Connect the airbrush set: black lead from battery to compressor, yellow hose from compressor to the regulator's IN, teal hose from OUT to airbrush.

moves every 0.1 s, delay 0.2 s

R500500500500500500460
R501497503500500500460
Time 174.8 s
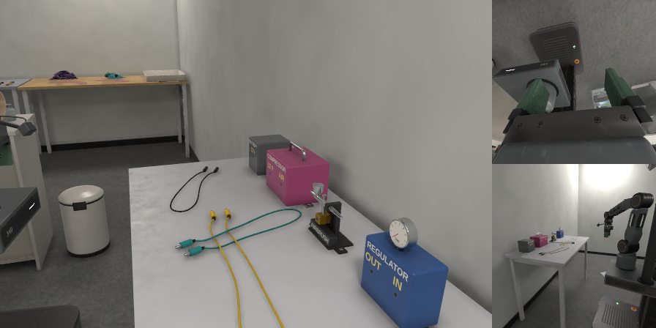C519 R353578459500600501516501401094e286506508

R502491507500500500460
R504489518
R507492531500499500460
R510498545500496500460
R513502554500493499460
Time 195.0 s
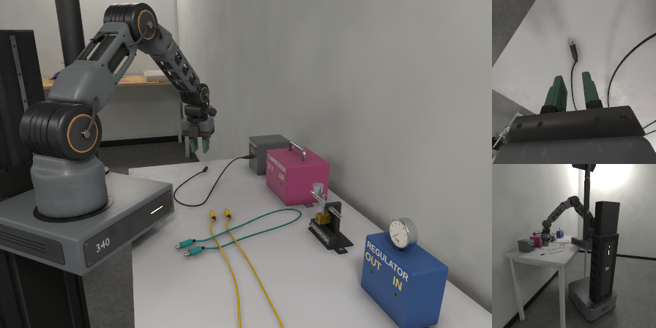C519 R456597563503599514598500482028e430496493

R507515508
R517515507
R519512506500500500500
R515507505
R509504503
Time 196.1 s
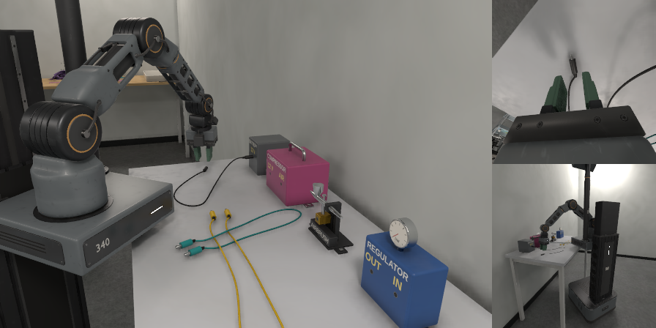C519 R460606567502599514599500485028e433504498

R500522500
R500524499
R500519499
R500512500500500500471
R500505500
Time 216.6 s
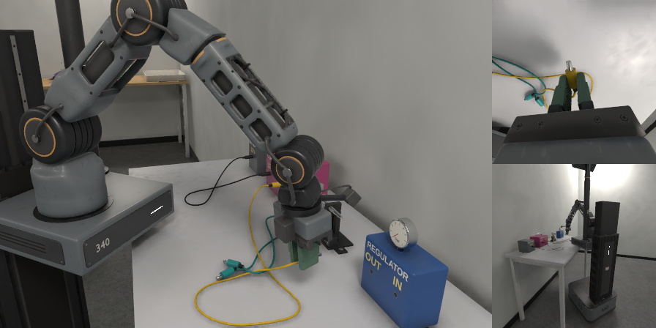C519 R526599402511599507552501414013e461495417

R531511478
R522509488500502499500
R514506494
R507503498
hold
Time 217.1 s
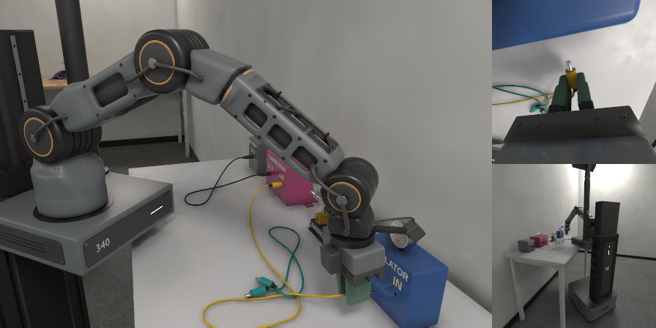C519 R545604383513599504530500405013e470512410

R500501501
hold
hold
R507500498
R513501496
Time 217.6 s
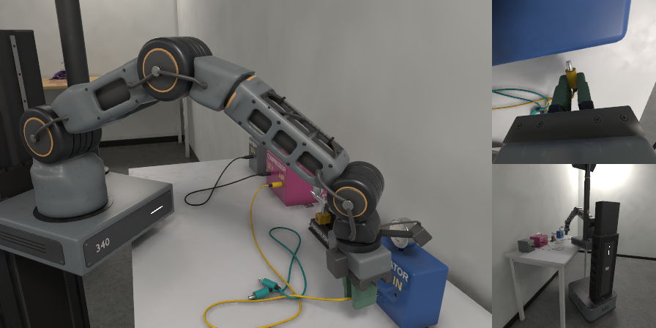C519 R546605383513599504530500404013e471514409

R515501498
R513500501
R512499503
R511500503
R511500503
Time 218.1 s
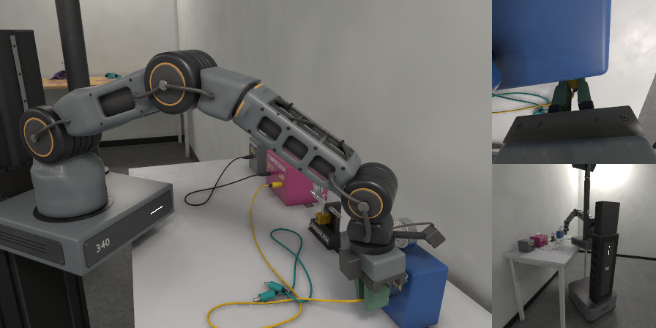C519 R551605382513599505530500404013e474520409

R513500504
R514500505
R516501505
R515501505
R512501504
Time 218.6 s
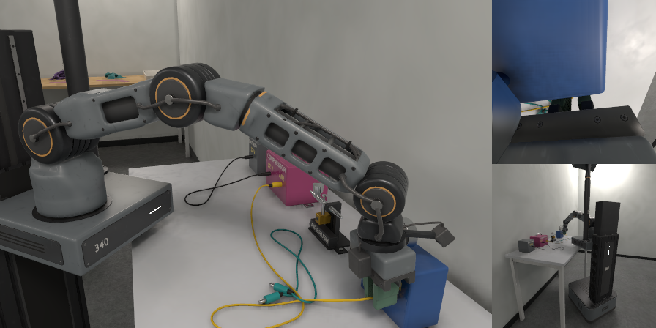C519 R555605383512599505530501405013e476525410

R507501503
R502501501
R500500501
R498500500
R498500500500499499500
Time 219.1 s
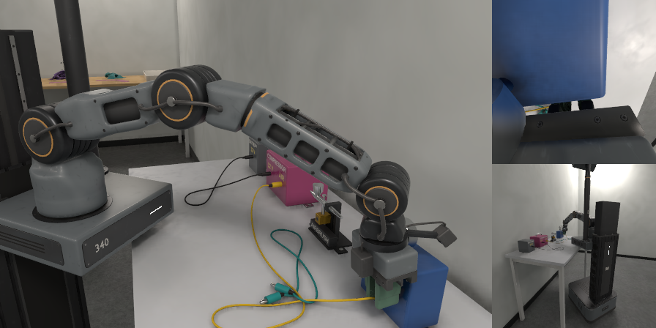C519 R556605383512599504530500404013e476525410

R498500500
R498500500
hold
R498500500501500500510
hold
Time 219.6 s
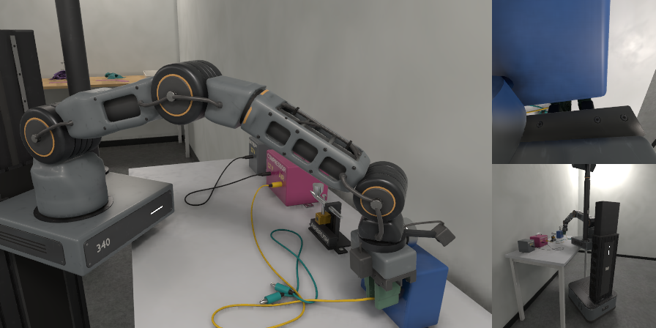C519 R556605383513599504530499405013e476523410

hold
hold
hold
hold
R499499501
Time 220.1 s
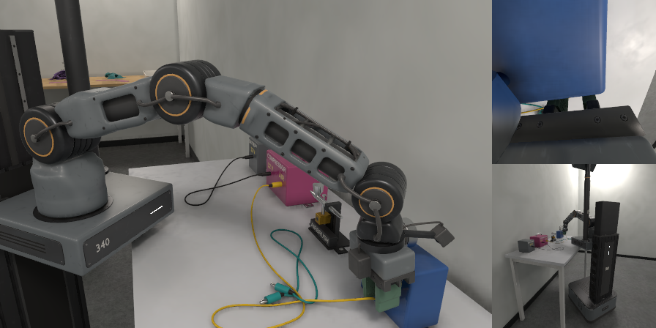C519 R555605383513599504530500404023e475523409

R496493500
R491485499
R482474499
R473468502
R465470510
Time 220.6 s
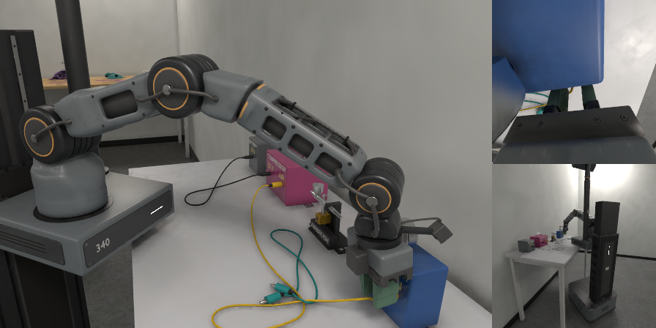C519 R553602383513599504530500405023e474520410

R461479517500497501500
R465489521500483501500
R472497521500468501500
R477503519500456501500
R480504517500451500500
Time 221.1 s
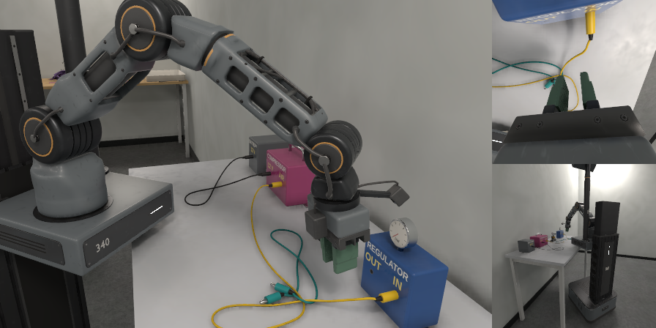C519 R536590388513599505538500408023e462498414

R481504517500449500500
R481504516500449501500
R481505516500449501500
R482505515500449501500
R482507515500449500500
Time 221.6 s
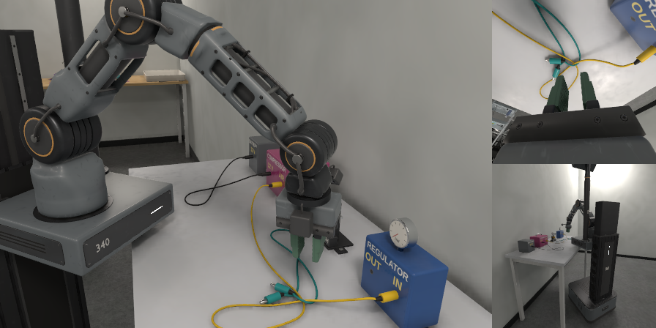C519 R525592397505599513594500467023e459493416

R482509515501449500500
R483512513500449501500
R485515512500451501500
R487520510500464500500
R491523507500479500500
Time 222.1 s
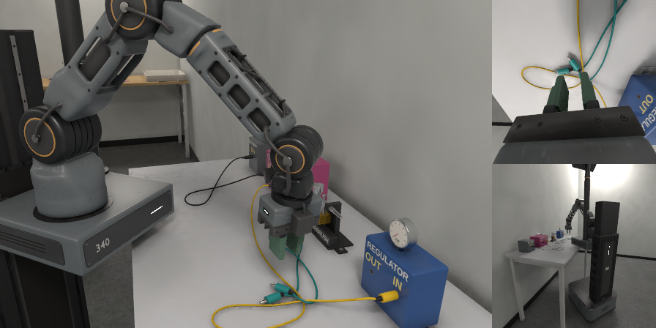C519 R516596404493599511584500555023e458491420

R495518504500491500500
R498512502
hold
R500502500500500500500
hold
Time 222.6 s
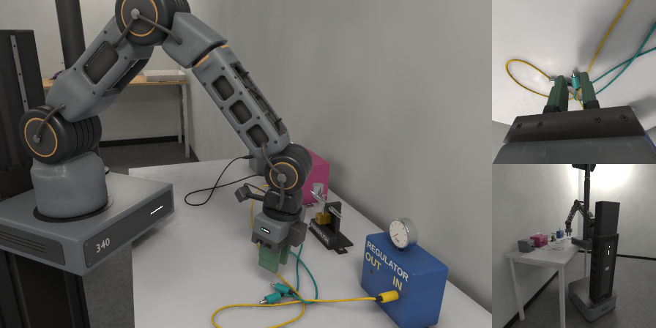C519 R512605408489599508558500582023e461494421

hold
R499505499500500500497
R499511499500501500500
R499515500
R499516500
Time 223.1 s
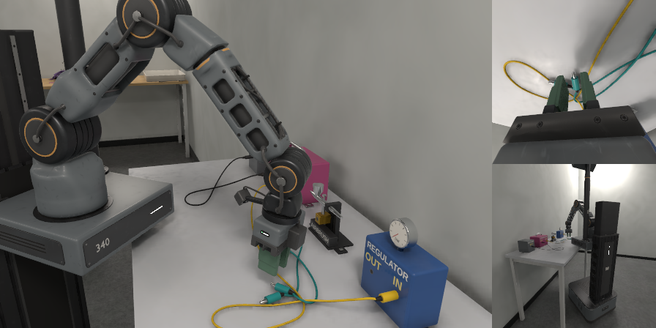C519 R512606408489599508558500582023e462494420

R499516500
R500515500
R500513500
R500509500
R500505500
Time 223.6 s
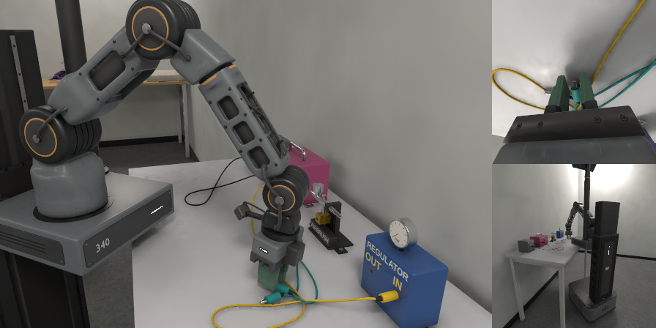C519 R511615408489599508559500581020e465499419

hold
hold
R500500500500500500480
hold
hold
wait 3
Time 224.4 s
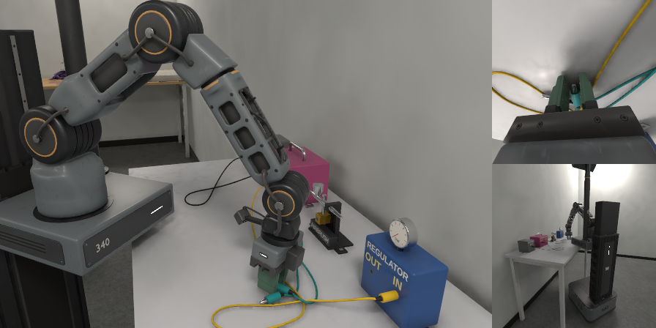C519 R511617408489599508559500581018e466500419

hold
hold
R496499502
R489497506
R482497510
R477499513
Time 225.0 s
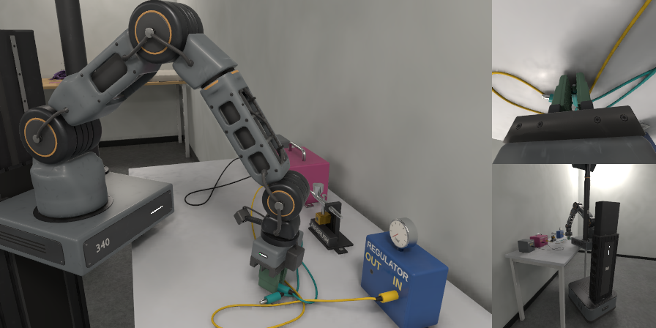C519 R511617408489599508558500581012e466500419

R478501512
R484502509
R491502505501500500510
R497501502501500500509
hold
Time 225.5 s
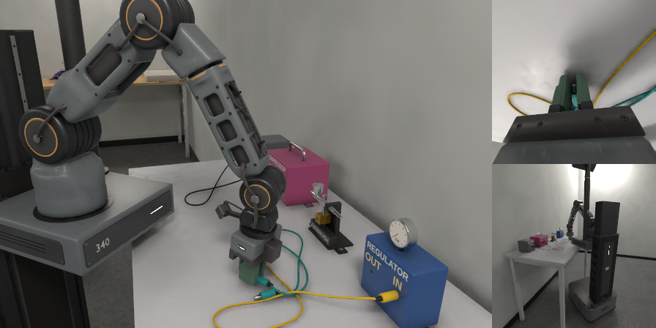C519 R501616413489599508559500581012e463495421

hold
hold
hold
R502500498
R508500494
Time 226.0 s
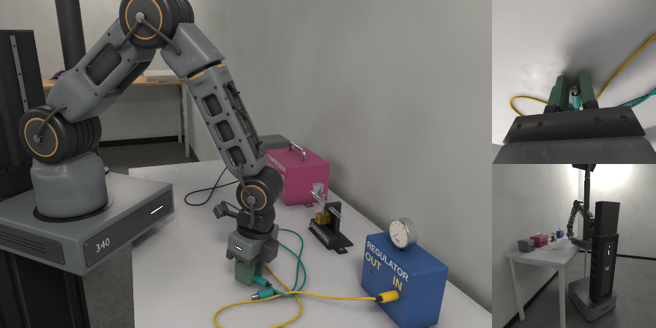C519 R500617414489599509559500581021e462495421

R513500490
R516500488
R514500489
R510500492
R506500495
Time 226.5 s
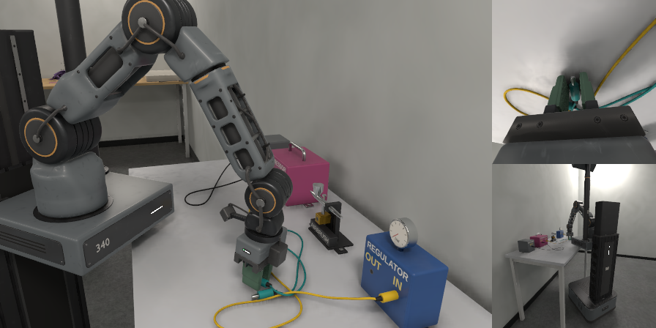C519 R505617410489599509559499581021e464497420

hold
hold
hold
R502500498499501500500
R504501496499502500500
